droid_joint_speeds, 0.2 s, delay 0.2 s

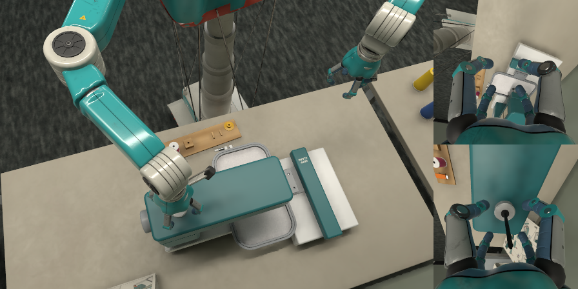R joints 75 60 -72 63 -91 83 -119, 581 -423 332, 7 -4 -100, 73 -68 8, 72, tips 0 -43 123, 43 0 123, 0 43 123, -43 0 123. L joints 90 39 -78 85 -83 87 119, 495 115 368, -1 0 -100, 57 82 0, 57, tips 0 35 123, 35 0 123, 0 -35 123, -35 0 123. Torso joints 587. Base. Camera 740 -418 1066, -32 19 -93, 46 89 2

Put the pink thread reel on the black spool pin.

[0.05, 0.03, 0.01, 0.02, 0.02, 0.06, 0.01, 0.42, 0.000, 0.000, 0.000, 0.000, 0.000, 0.000, 0.000, 0.000, 0.000, 0.000, 0.000, 0.000, 0.00, 0.00, 0.00, 0.00, 0.00, 0.00, 0.00, 0.55, 0.000, 0.000, 0.000, 0.000, 0.000, 0.000, 0.000, 0.000, 0.000, 0.000, 0.000, 0.000, 0.000, 0.000, 0.000, 0.00]
